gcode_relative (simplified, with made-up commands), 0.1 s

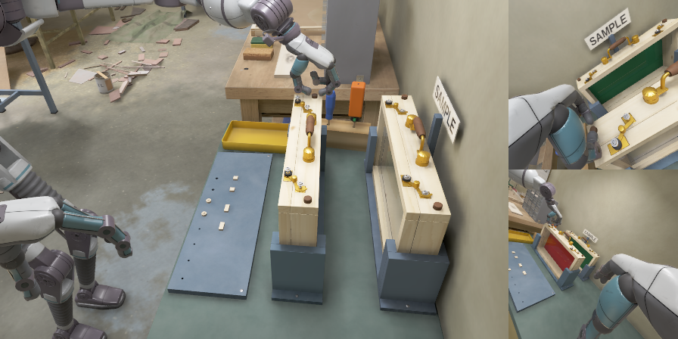R 620 -516 347, 25 15 -96, 84 46 29, 119, tips 21 -14 152, 30 130 154, 6 130 155. L 935 180 253, 0 0 -100, -100 0 0, 6, tips 24 -39 133, 26 -77 135, 9 -54 90. Base. Camera 954 -828 783, -16 77 -62, 99 15 -6

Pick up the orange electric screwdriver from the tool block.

T2 G91 G1 X0.0 Y0.0 Z0.0 A0.0 B0.0 C0.0 S6.0
T2 M100 (thumb) -0.1 -1.0 0.0
